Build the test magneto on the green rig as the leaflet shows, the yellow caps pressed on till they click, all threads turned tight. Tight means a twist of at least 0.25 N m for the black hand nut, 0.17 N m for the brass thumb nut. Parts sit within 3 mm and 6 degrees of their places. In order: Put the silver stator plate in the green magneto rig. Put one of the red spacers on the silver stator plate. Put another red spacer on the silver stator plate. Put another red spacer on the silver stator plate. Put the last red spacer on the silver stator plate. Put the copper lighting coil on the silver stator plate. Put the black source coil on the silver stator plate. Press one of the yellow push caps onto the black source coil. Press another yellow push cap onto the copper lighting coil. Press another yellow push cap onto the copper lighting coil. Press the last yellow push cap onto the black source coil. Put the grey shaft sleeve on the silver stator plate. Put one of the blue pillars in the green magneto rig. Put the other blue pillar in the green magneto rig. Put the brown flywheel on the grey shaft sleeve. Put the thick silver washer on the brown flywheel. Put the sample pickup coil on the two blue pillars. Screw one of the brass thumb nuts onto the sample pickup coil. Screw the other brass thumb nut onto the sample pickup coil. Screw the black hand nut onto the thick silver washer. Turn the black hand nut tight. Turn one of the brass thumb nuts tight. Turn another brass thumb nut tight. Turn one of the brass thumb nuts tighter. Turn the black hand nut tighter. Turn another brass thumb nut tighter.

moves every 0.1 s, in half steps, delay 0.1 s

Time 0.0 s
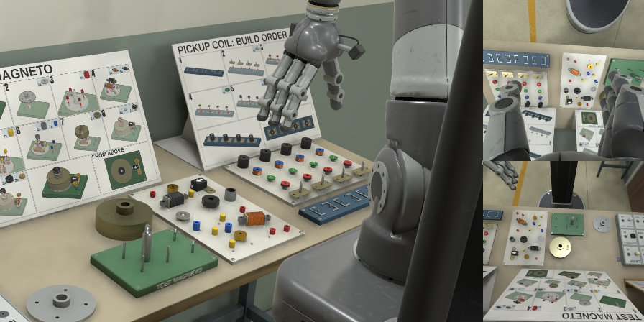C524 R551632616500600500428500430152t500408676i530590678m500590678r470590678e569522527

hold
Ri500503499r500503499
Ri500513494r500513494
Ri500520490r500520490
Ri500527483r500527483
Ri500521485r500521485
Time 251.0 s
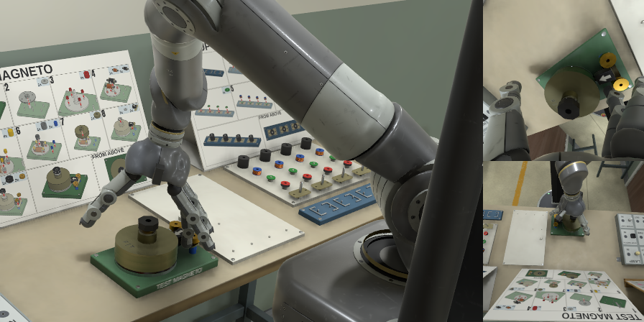C524 R478679569483599498598517508152t500407676i530625657m500583681r470624657e498552491

R514476536m500504499
R525496566m500507498e493514552
R520520552m500507497
R508534518m500505498
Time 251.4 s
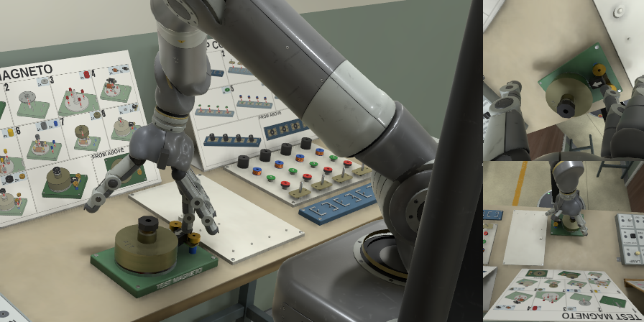C524 R481676578483598498598517510152t500407676i530625657m500586680r470624657e497553498

R503526488
R505514479
R511504480
R514504475
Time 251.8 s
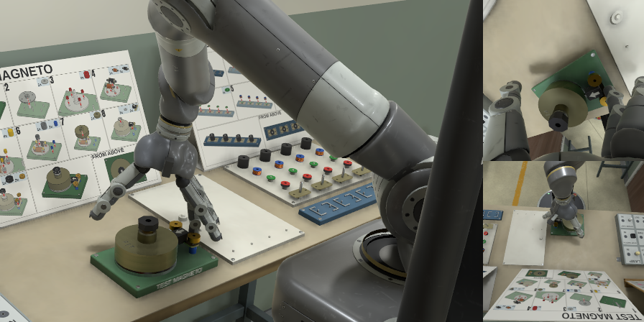C524 R482681578483598499598517512152t500407676i530625657m500590679r470624657e497554498

R511502472m500501499
R505500470
R498500473m500494502
R492500475m500492504
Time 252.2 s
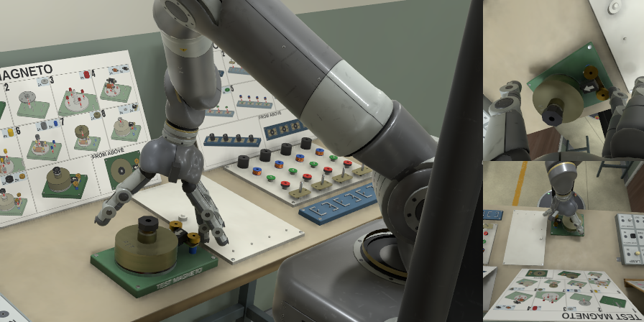C524 R485681573483598499598517512152t500407676i530625657m500598675r470624657e498552496

R484500480m500489505
R477500486m500487506
R474500498m500485507
R472498505m500482508
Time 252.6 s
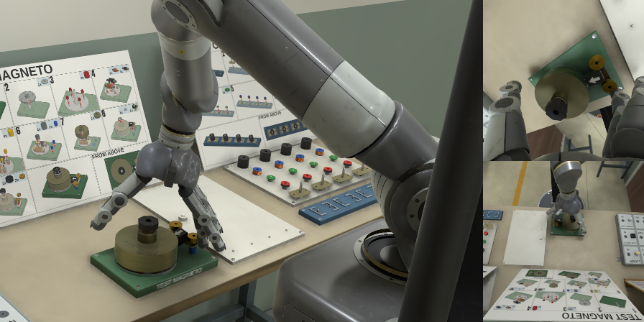C524 R482681569483599498598517509152t500407676i530625657m500600673r470624657e497553493

R472492504m500479509
R473484500m500475510
R481472502m500476509
R499468506m500495501
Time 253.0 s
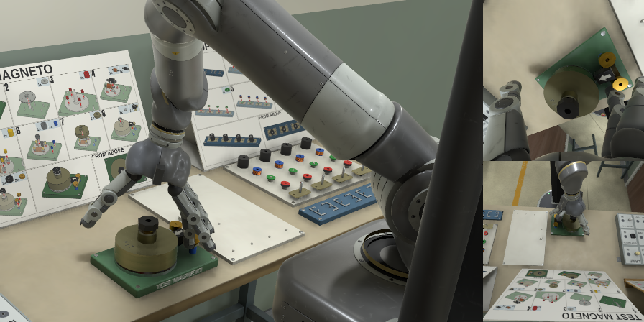C524 R478679569483599498598517508152t500407676i530625657m500583681r470624657e498552491

R514476536m500503499
R523496565m500507498
R518520552m500508497
R510534517m500506498
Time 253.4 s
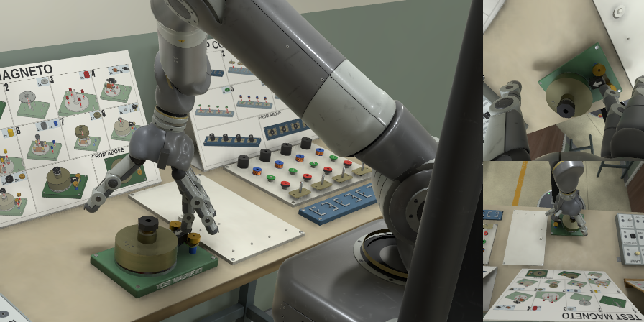C524 R481676578483598498598517510152t500407676i530625657m500586680r470624657e498553499

R503526488
R507514481m500502499
R511506480e498498483
R514504475
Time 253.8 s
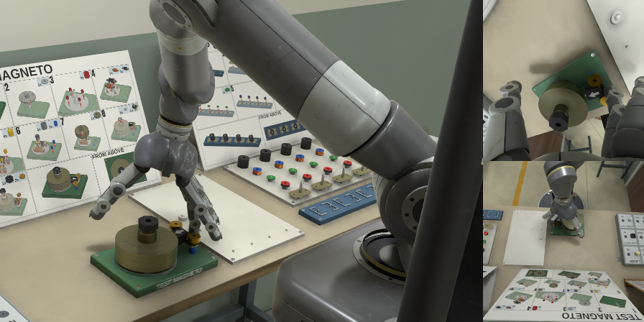C524 R482681578483598499598517511152t500407676i530625657m500590678r470624657e497554499

R509502471
R505500470
R498500475
R491500477m500492504
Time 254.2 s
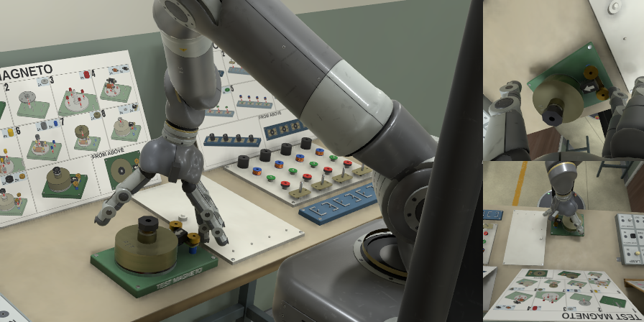C524 R485681573483598499598517512152t500407676i530625657m500597675r470624657e498552496

R484500480m500489505
R477500484m500487506
R474500496m500484507
R472498505m500482507
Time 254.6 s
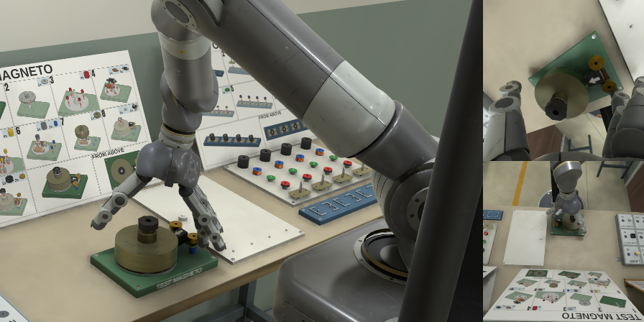C524 R483681569483599498598517510152t500407676i530625657m500601674r470624657e497553493

R470492503m500479508
R471484499m500475510
R481474502m500477509
R499470506m500497501
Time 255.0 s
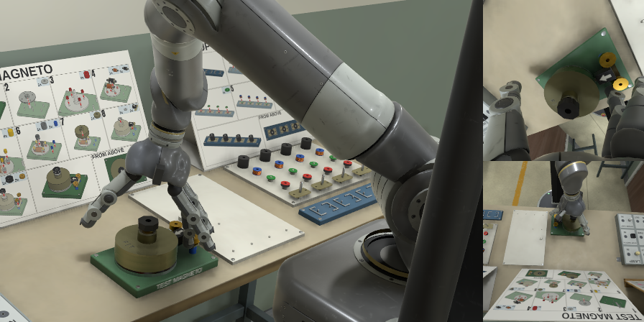C524 R478679569483599498598517508152t500407676i530625657m500583681r470624657e498552491

R514476536m500504499
R525494566m500507498
R520520552m500507497
R508532516m500505498
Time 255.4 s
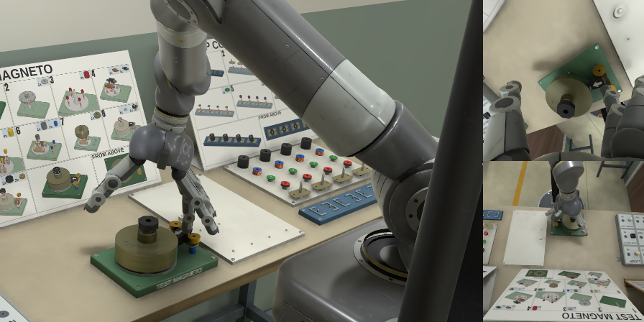C524 R481676578483598498598517510152t500407676i530625657m500586680r470624657e498553499

R501526488
R507514481
R511506480
R514504475
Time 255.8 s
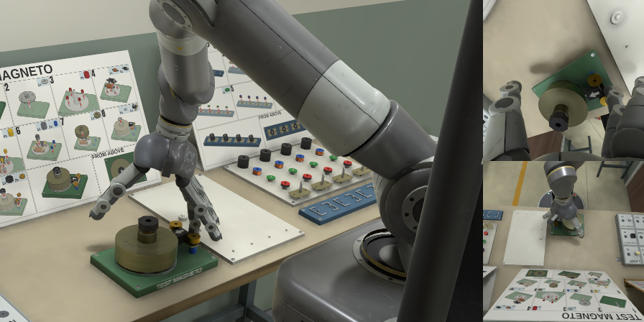C524 R482681578483598499598517511152t500407676i530625657m500590678r470624657e497553499

R511502472m500501499
R503500470e499498479
R496500472m500495502
R492500475m500492504
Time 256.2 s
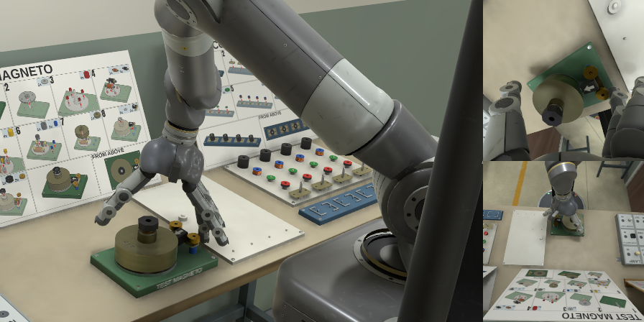C524 R485681573483598499598517512152t500407676i530625657m500598674r470624657e498552496

R484500480m500489505
R479500487m500487506
R474500498m500484507
R472498505m500482508
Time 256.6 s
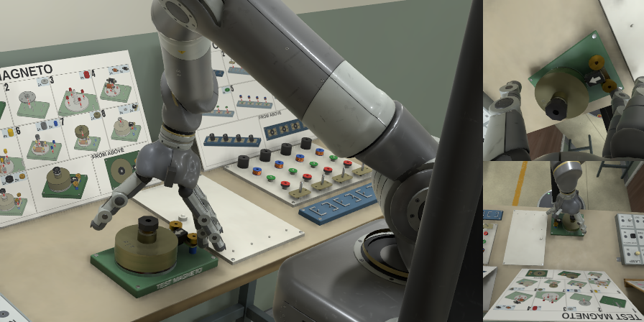C524 R483681569483599498598517510152t500407676i530625657m500600674r470624657e497553493

R472492504m500479509
R471484499m500475510
R481472502m500476509
R496468501m500495501
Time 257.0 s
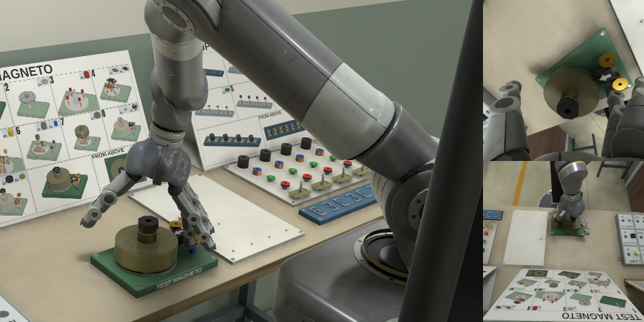C524 R478679569483599498598517508152t500407676i530625657m500583681r470624657e498552491

R500476498m500503499
Rm500506498
Rm500508497
hold
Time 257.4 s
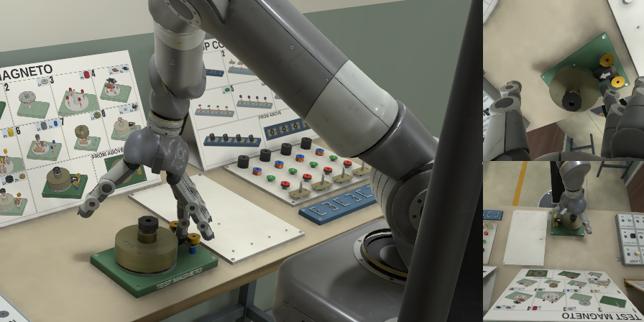C524 R478675569483598498598517510152t500407676i530625657m500585680r470624657e499550490

R504500507
R513500538m500502499
R525504568
R520518552
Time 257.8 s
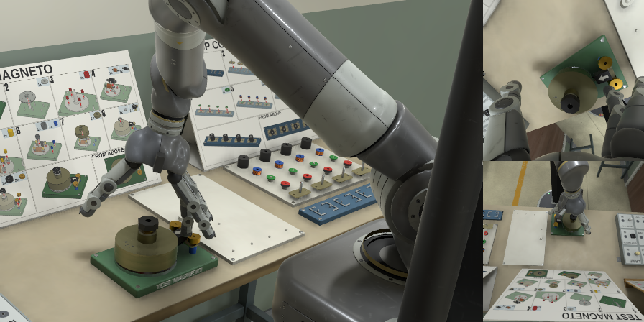C524 R480676574483598498598517510152t500407676i530625657m500590678r470624657e499551497

R508532516
R501526488
R507514479
R511506480
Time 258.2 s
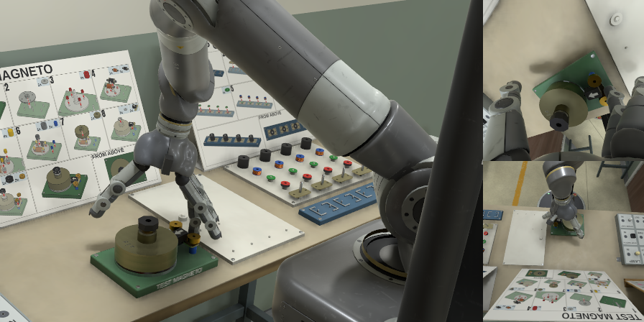C524 R482681578483598498598517511152t500407676i530625657m500591678r470624657e497554499

R514504477
R509502471
R503500470
R496500474m500494503
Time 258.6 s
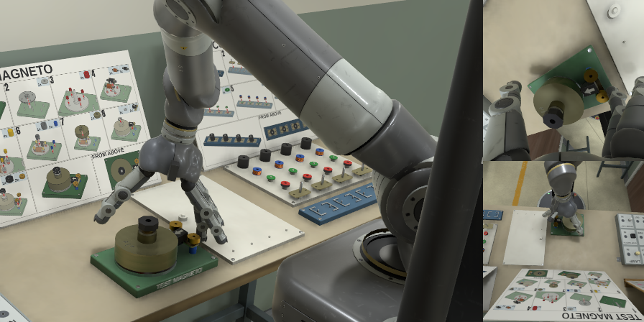C524 R485681574483599499598517512152t500407676i530625657m500597675r470624657e498552497

R491500477m500491505e497502479
R484500480m500489506
R479500485m500486506
R474500496m500483507
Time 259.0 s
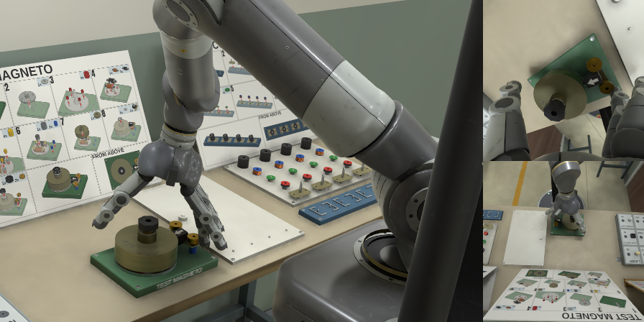C524 R483681570483599498598517510152t500407676i530625657m500600674r470624657e498552493

R472498505m500481508
R470492503m500478509
R471484499m500475510
R481474502m500476508
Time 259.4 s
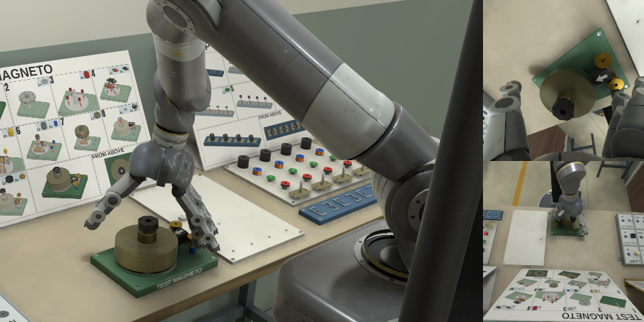C524 R479680569483599498598517507152t500407676i530625657m500591678r470624657e497553491

R499470506m500497501
R514476536m500504498
R523494565m500507498
R518520552m500508497
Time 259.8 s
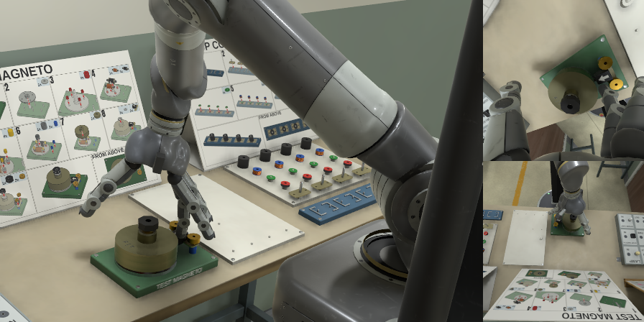C524 R480675574483598499598517510152t500407676i530625657m500583681r470624657e499551497

R508534516m500506498
R503526488
R507512481
R511506480
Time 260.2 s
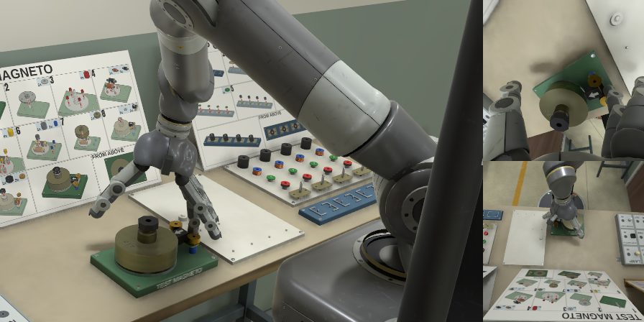C524 R481681578483598498598517511152t500407676i530625657m500590679r470624657e497554499

R514504475
R511502472m500502499
R505502470
R496500472m500495502
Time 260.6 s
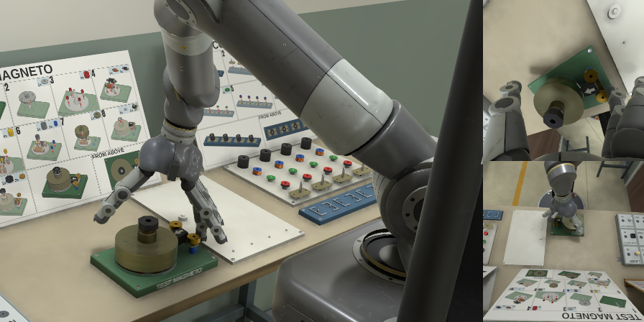C524 R485681574483598499598517512152t500407676i530625657m500597675r470624657e499552497

R492500475m500492504
R484500480m500489505
R479500487m500487506e492508482
R474500498m500484506
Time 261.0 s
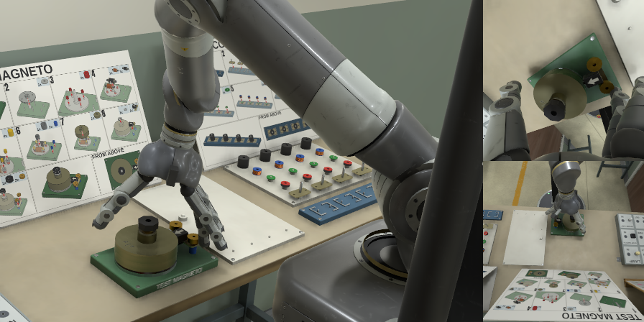C524 R483681570483599498598517510152t500407676i530625657m500600674r470624657e498552493

R472498505m500482507
R470492503m500479508
R472484497m500475510
R479472501m500473510
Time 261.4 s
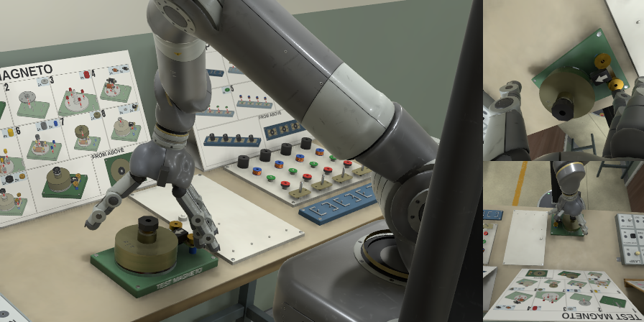C524 R479681569483599498598517507152t500407676i530625657m500596675r470624657e497553491

R496468507m500491503
R514476536m500503499
R525496566m500507498
R520520552m500509497
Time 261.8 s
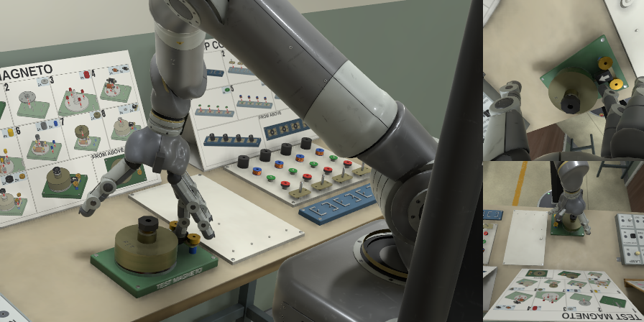C524 R480675574483598499598517510152t500407676i530625657m500582681r470624657e499551497

R508534516m500506498
R503526488m500504499
R505514481
R511506480
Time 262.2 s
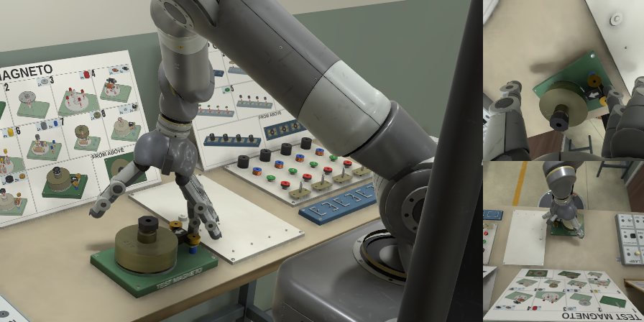C524 R482681578483598498598517510152t500407676i530625657m500590678r470624657e497554499

R514502475
R511502472
R503502470
R496500474m500494502
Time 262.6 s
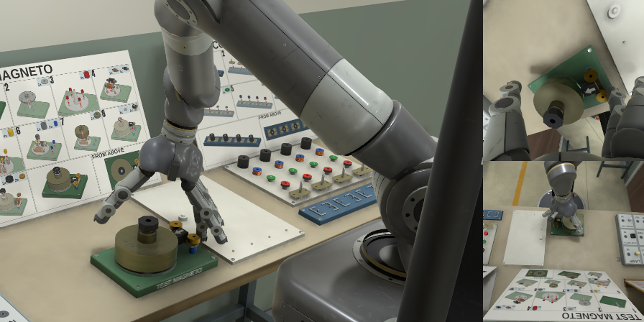C524 R485681574483598499598517512152t500407676i530625657m500597676r470624657e499552497

R492500475m500491503
R484500480m500489505
R477500484m500487506
R474500498m500485506
